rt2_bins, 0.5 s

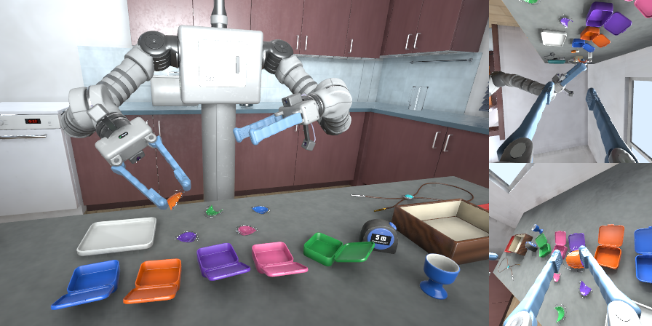R 673 -203 157, 60 58 -55, 38 -81 -45, 37. L 587 -35 239, 20 -93 -30, 97 16 17, 70. Camera 1125 -194 366, -91 26 -33, 26 96 3

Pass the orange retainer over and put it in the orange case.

0 155 111 76 64 105 130 190 128 128 128 128 128 128 111
